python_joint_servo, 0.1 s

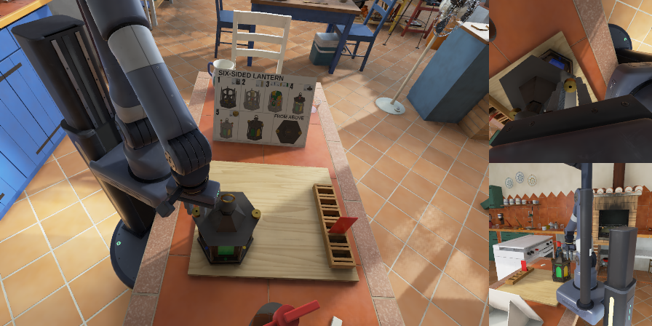R joints 24 10 117 1 53 -128, 316 -114 199, -1 1 -100, -97 -24 1, 23. Torso joints 483. Base. Camera 521 -353 748, -24 61 -75, 89 45 8
arm.servo_j([0.428, 0.179, 2.050, 0.009, 0.925, -2.242])
arm.gripper.move(0.023)
torso.move(0.483)
base.move(0.000, 0.000, 0.000)

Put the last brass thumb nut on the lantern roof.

arm.servo_j([0.429, 0.185, 2.052, 0.008, 0.915, -2.243])
arm.gripper.move(0.000)
